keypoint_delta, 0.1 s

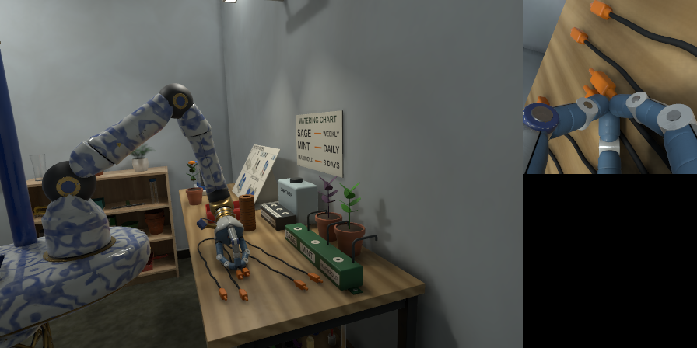R -84 364 724, 26 54 -80, -17 84 51, 1, tips 0 -9 146, 7 4 145, -8 4 145. Base. Camera 384, -1 17 99, 100 5 0

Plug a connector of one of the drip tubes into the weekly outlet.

R500500500501496497499505502t500498501i503502502m498502502 B500500500
